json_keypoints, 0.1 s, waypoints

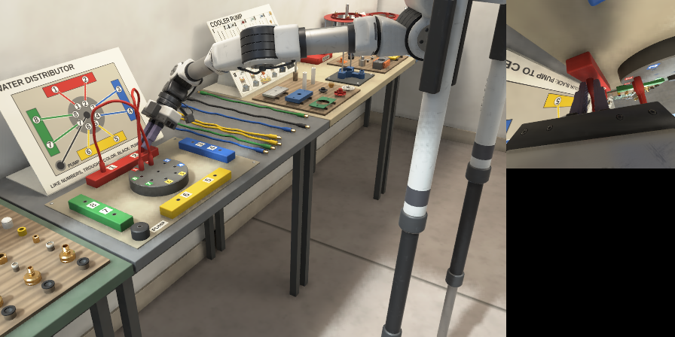R 824 394 50, -2 71 -70, -100 -2 1, 12. Base. Camera -303 1047 641, 64 -61 -47, -70 -72 -2
{"arm": {"points": [826.4, 308.4, 133.8, 840.2, 394.2, 49.5, 807.9, 393.5, 49.7]}, "base": [0.0, 0.0, 0.000]}

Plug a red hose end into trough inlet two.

{"arm": {"points": [826.4, 309.7, 132.7, 847.9, 395.8, 48.6, 801.6, 394.8, 48.6]}, "base": [-0.3, 0.1, 0.000]}
